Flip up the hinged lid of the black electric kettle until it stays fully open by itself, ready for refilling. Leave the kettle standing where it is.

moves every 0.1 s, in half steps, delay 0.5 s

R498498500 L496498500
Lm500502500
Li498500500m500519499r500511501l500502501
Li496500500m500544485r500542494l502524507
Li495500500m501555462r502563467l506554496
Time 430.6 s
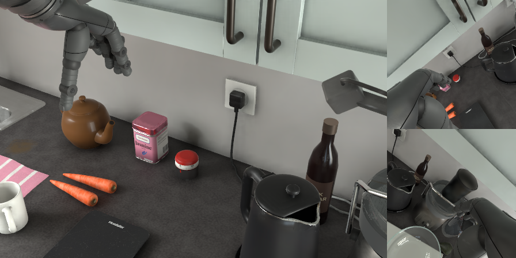C534 R558590341500600500552500585096t515488623i521606624m504606625r487607622l472604602e531575251 L465579396500600500448500415096t515512623i521394624m504394625r487393622l472396602e381565383

Lm502541456r503551448l507561468
Li498500500m502518469l504538454
Lm501504487r501504479l502511463
Lm500501493l500500484
Li500501500r500500495l501500494
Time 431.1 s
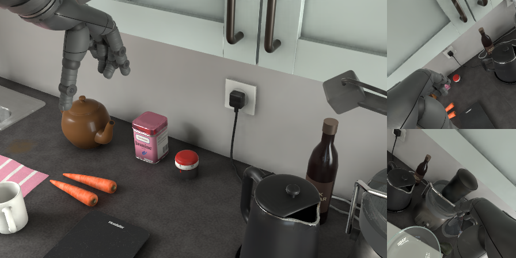C534 R558590341500600500552500585096t515488623i521606624m504606625r487607622l472604602e531575251 L465579396500600500448500415086t515512623i518395624m504427618r487422620l473410608e381565383

L504506501500500498500t500494501i500506501
L516516502497500494500t500489501i500511501
L535534506495500489500t500488501i500515501
L556550509494500483500t500487500i500514500
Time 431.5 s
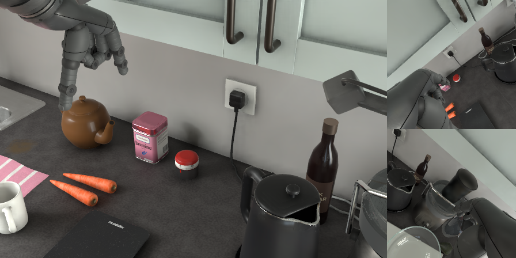C534 R558590341500600500552500585096t515488623i521606624m504606625r487607622l472604602e531575251 L465579396500600500448500415072t515512623i516395624m506456579r490460571l479461563e381565383

L570564511491500479500t500488500i500506500
L576568515491500475500t500494500i500505500
L581568516491500475500e528538527
L581566518489500475500t500493500i500510500m501500498r500499498e531538524
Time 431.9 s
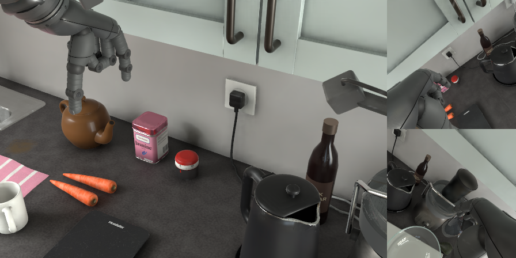C534 R558590341500600500553500585096t515488623i521606624m504606625r487607622l472604602e531575251 L468581396502600499448500415059t515504624i516404625m506457575r490460567l479461559e382566383

L581562520489500475500t500497500i500501500m501500500r500499500
L581560522491500475500t500494500i500506500m500500499r500500499
R496498500 L584560526491500475500t500501500i500497500m500500501r500500501
L586560528491500475500
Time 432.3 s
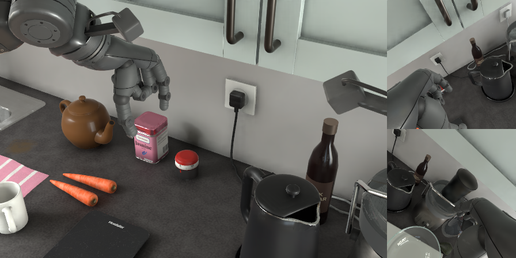C534 R558590341500600500553500585096t515488623i521606624m504606625r487607622l472604602e531575251 L484595398518598493448503415042t515492624i516415625m506457575r490460567l479461559e386573389

L586556530491500475500
L588554529491500475500e555550503
L584550530491498475500
L583546532493498477500
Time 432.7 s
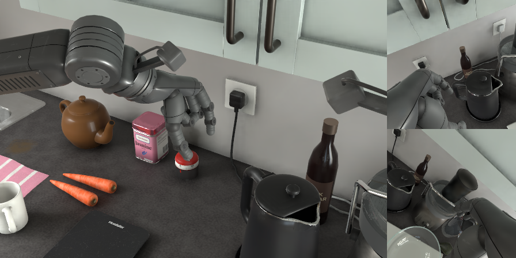C534 R558590341500600500553500585096t515488623i521606624m504606625r487607622l472604602e531575251 L503608402534593485449505414034t515488624i516420625m506457574r490460566l479461559e394582394

L568538528494498481500
L547524520496500486500
L522510511499500490500
L504500503
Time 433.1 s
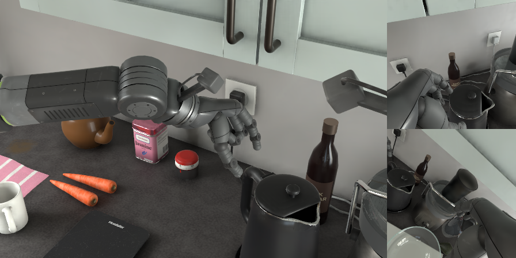C534 R558590341500600500553500585096t515488623i521606624m504606625r487607622l472604602e531575251 L522620408549584478449508414038t515489624i516417625m506457575r490460566l479461559e405594397

hold
L496496500
Lt500499500i500501500
L500504498t500495500i500505500
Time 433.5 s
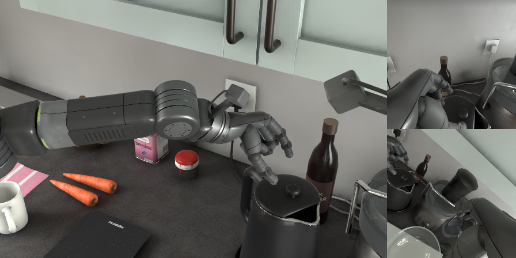C534 R558590341500600500553500585096t515488623i521606624m504606625r487607622l472604602e530575251 L536628413559577475451510414038t515489624i516417625m506457575r490460566l479461559e416604396

L503514496
L507526493t500495500i500505500
L511536491t500496500i500505500
L513538490
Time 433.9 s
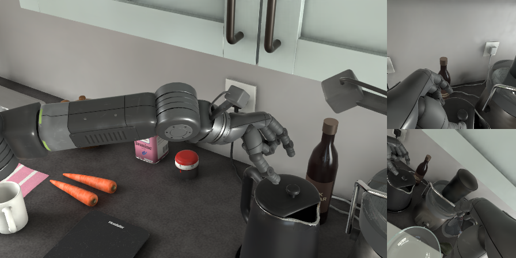C534 R558590341500600500552500585096t515488623i521606624m504606625r487607622l472604602e530575251 L536628413560576475451511413038t515489624i516417625m506457575r490460566l479461559e417605396

L513536492500502500500t500496500i500505500
L507528495t500496500i500505500e511510495
L503516496500500500500t500496500
L500506496t499496500i499505500
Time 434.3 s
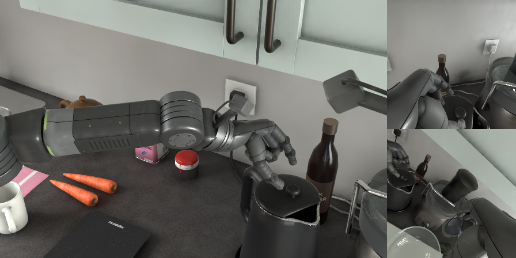C534 R558590341500600500553500585096t515488623i521606624m504606625r487607622l472604602e530575251 L538632412560576475451511413030t515484624i516423625m506457575r490460566l479461559e418607395

L498500498t499496500i499504500
Lt500496500i500505500
Lt500495500i500505500
Lt500495500i500505500
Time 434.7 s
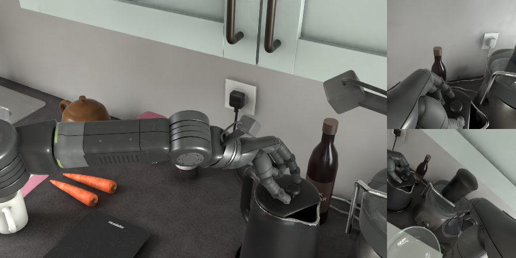C534 R558590341500600500553500585096t515488623i521606624m504606625r487607622l472604602e530575251 L541640411560576475450510414023t515480624i516429625m506457575r490460566l479461559e420610395

Lt500495500i500505500
Lt500495500i500501500
Lt500499500i500502500
Lt501490497i502512496m500500498r500500498l500499499
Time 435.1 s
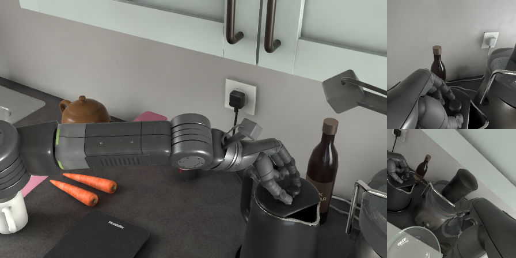C534 R558590341500600500553500585096t515488623i521606624m504606625r487607622l472604602e530575251 L541640411560576475451510414015t515475624i515434625m506457575r490460566l479461559e421610394

Lt502480493i504523491m500500497r500500497l500500498
Lt503473489i505529487m500500497l500500497
Lm500500497r500500497l501500497
Lt503475490i505527488m500500497r500500497
Lt503473489i504529486m500500497r500500497l501499498
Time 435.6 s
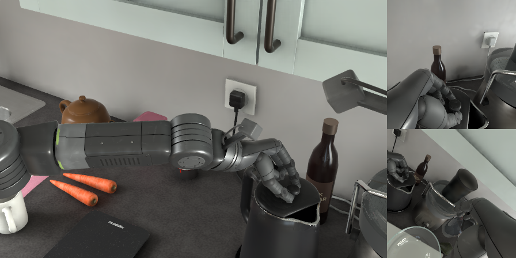C534 R558590341500600500552500585096t515488623i521606624m504606625r487607622l472604602e530575251 L541640411560576475451510414010t515471625i515436626m506456575r490460566l479461559e421610394

L491478509474500487500m500500497r500500497l500500498
L483456524433500466500m500500497l500500498
L473442542411500453500m500500497r500500497l500500498
L467446546411500451500
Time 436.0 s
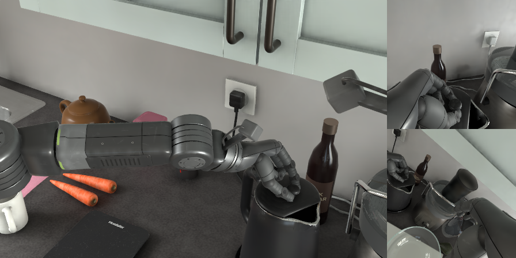C534 R558590341500600500552500585096t515488623i521606624m504606625r487607622l472604602e530575251 L541641411559576475451510414005t516467623i517439625m507456571r490460563l479461556e421611394

L469476546420500459500t502474489m500500497r499499498l500499498
L477486539431500466500
L480490533444500471500
L483494528452500474500m500499498r500499499l500499499
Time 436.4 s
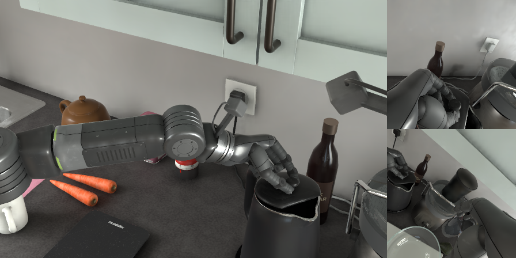C534 R558590341499600500553500585096t515488623i521606624m504606625r487607622l472604602e530575251 L541635413570555454451491414005t515467624i516440625m507456567r491460559l479461553e418616397

L485496522459500477500
L484496518466500482500
L486496516474500485500t501476490r500498499
L489496511480500488500
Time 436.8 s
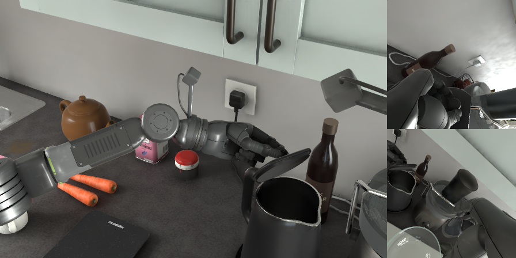C534 R558590341500600500552500585096t515488623i521606624m504606625r487607622l472604602e530575251 L536628422579502438444460427004t517466623i516439625m507456564r490459557l479460551e414633400

L491496507487500492500
L494494503493500495500
hold
L496494499
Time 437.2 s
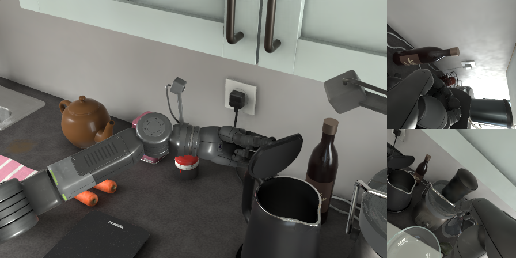C534 R558590341499600500553500585096t515488623i521606624m504606625r487607622l472604602e530575251 L533627427577473442437450440004t516466623i516440625m507455562r490458556l478459551e415642399

L496494499500500500500
hold
Lt502478491
L496496499t501489496i503514495
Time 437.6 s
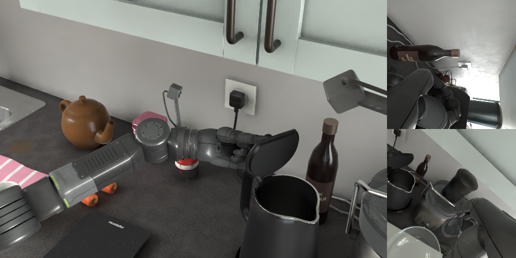C534 R558590341500600500553500585096t515488623i521606624m504606625r487607622l472604602e530575251 L532627429575464444435448445003t516465623i516440625m507455562r490457556l478459551e415645397

Lt500501500i500500501
Li500499500
Lt500502500i500499500
Lt500503500i500499499
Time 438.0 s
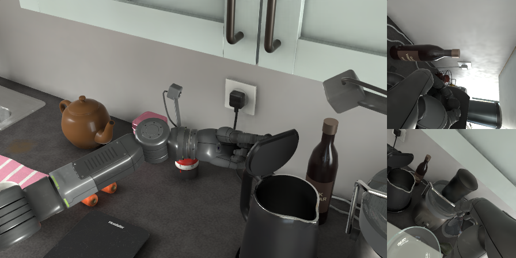C534 R558590341500600500552500585096t515488623i521606624m504606625r487607622l472604602e530575251 L532627429575464445435448445003t516465623i516440625m507455562r490457556l478459551e415645397

Lt500504500i500498499
Lt500512501i500491499m500500502r500501502l501502502
Lt499515502i499488500m500502507r500502506l500502505
Li499491501m500501509r500502504
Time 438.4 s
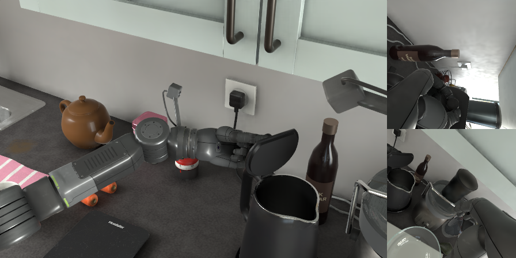C534 R558590341500600500552500585096t515488623i521606624m504606625r487607622l472604602e530575251 L532627429575464445435448445005t515466623i515437626m507455562r490457556l478459551e415645397

Lt500505501i500497501m500501508r500503504
L494500501m499500505r500502504l500499503e494494503
L489500505t500499500m499500503
L476498515l500500503
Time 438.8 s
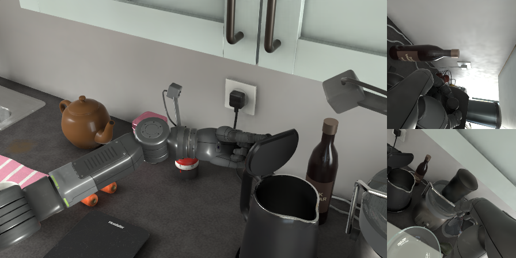C534 R558590341500600500552500585096t515488623i521606624m504606625r487607622l472604602e530575251 L532627429575464445435448445015t516473623i515432624m507455563r490458557l479460552e416645397

L463498525r500499501
L448494533t500499500r500499502l501501502
L434486534
L425476531
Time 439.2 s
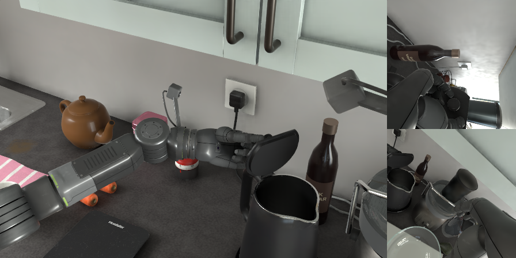C534 R558590341500600500553500585096t515488623i521606624m504606625r487607622l472604602e530575251 L532627429575464445435448445025t515481624i515426626m506457573r490461563l478460557e415645398

L423470528
L438472518
L457478509
L476486503
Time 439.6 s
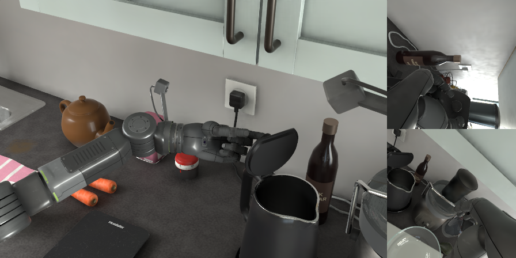C534 R558590341500600500553500585096t515488623i521606624m504606625r487607622l472604602e530575251 L526627434575464445435448445025t515481624i515426626m506457574r490460565l478461559e410645400

hold
hold
hold
hold
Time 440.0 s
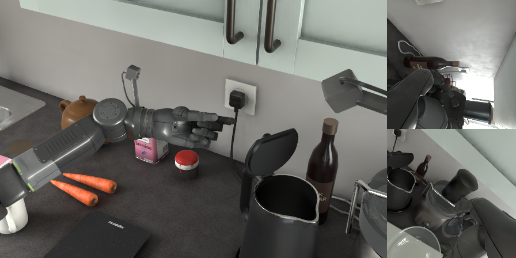C534 R558590341500600500552500585096t515488623i521606624m504606625r487607622l472604602e531575251 L510622440575464445435448445024t515480624i515426626m506457574r490460566l479461560e398646405

hold
L496496499
L494494499
hold
L494496499
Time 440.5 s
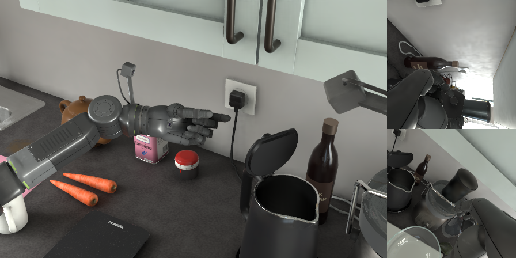C534 R558590341500600500553500585096t515488623i521606624m504606625r487607622l472604602e531575251 L508621441575464445435448445024t515480624i515426626m506457574r490460566l479461560e396646405

hold
hold
hold
hold
hold
